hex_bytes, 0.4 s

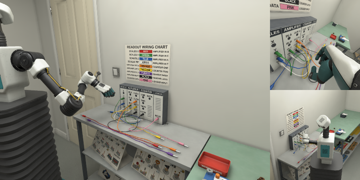R -198 392 1181, 26 93 25, 89 -13 -43, 12, tips 18 28 106, 17 66 107, 7 43 74, -10 40 66, -21 39 59. Base. Camera 595, -1 28 96, 100 2 0

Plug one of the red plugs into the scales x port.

65F3DB7809FE70C443DFE8008008008008008008008008007FE7FF80E800800800800800800
